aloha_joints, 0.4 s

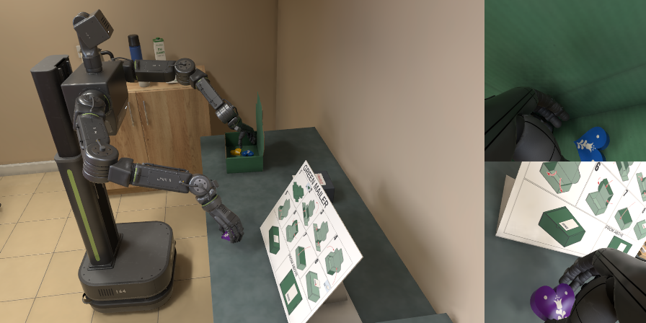R joints 69 75 -88 79 57 -44 54, 542 -546 817, 0 0 -100, 85 -52 0, 42, tips 12 13 105, 18 67 105, 3 68 106, -10 62 102, -23 63 92. L joints 90 4 -118 64 63 -69 104, 640 38 820, 0 0 -100, -86 -51 0, 56, tips 13 -5 105, 18 -74 105, 3 -74 105, -11 -74 102, -23 -74 92. Torso joints 667. Base. Camera 546 -1456 1662, 4 85 -53, 100 -6 -3
[1.575, 0.076, -2.063, 1.121, 1.100, -1.202, 1.813, 0.70, 0.013, -0.005, 0.105, 0.018, -0.074, 0.105, 0.003, -0.074, 0.105, -0.011, -0.074, 0.102, -0.023, -0.074, 0.092, 1.209, 1.303, -1.535, 1.382, 0.997, -0.772, 0.934, 0.52, 0.012, 0.013, 0.105, 0.018, 0.067, 0.105, 0.003, 0.068, 0.106, -0.010, 0.062, 0.102, -0.023, 0.063, 0.092, 0.667, 0.000, 0.000, 0.000]

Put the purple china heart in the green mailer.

[1.631, 0.111, -2.042, 1.211, 1.118, -1.251, 1.827, 0.70, 0.013, -0.005, 0.105, 0.018, -0.074, 0.105, 0.003, -0.074, 0.105, -0.011, -0.074, 0.102, -0.023, -0.074, 0.092, 1.223, 1.302, -1.527, 1.445, 0.967, -0.818, 0.971, 0.34, 0.013, 0.032, 0.102, 0.018, 0.057, 0.104, 0.004, 0.061, 0.104, -0.010, 0.062, 0.102, -0.023, 0.063, 0.092, 0.668, 0.000, 0.000, 0.000]
